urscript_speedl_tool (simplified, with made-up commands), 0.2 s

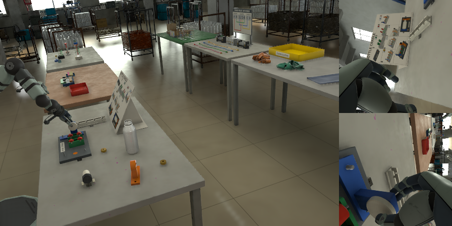R -654 690 1565, 44 88 17, -41 3 91, 37, tips 14 14 105, 17 64 106, 3 64 106, -8 34 56. L -953 621 1979, 39 88 27, -89 27 37, 30, tips 13 -10 105, 13 -68 105, 5 -36 62, -8 -34 55. Base. Camera 794, -4 40 92, 100 10 0

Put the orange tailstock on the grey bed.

right: speedl(in_tool([-0.038, -0.042, -0.084, 0.03, 0.04, 0.11]), a=5)
right: rq_move(112)
right: set_thumb([0.000, 0.000, 0.000])
right: set_index([0.002, 0.005, 0.001])
right: set_middle([0.003, 0.007, -0.001])
right: set_ring([0.000, 0.000, 0.000])
left: speedl(in_tool([0.000, 0.000, 0.000, 0.00, 0.00, 0.00]), a=5)
left: rq_move(159)
left: set_thumb([0.000, 0.000, 0.000])
left: set_index([0.000, 0.000, 0.000])
left: set_middle([0.000, 0.000, 0.000])
left: set_ring([0.000, 0.000, 0.000])
set_base([0.000, 0.000, 0.00])
